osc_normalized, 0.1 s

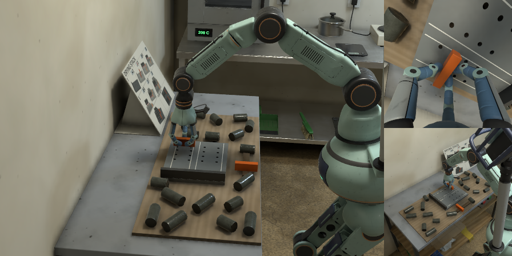R 570 -29 67, 0 -7 -100, 0 100 -7, 19, tips 0 -20 146, 13 9 144, -13 9 144. Base. Camera 374 1714 993, 9 -89 -44, -99 -10 2

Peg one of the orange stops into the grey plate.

[-0.002, 0.004, -0.007, 0.000, 0.000, 0.000, 0.95, 0.000, 0.000, 0.000, 0.000, 0.000, 0.000, 0.000, 0.000, 0.000, 0.000, 0.000, 0.000]
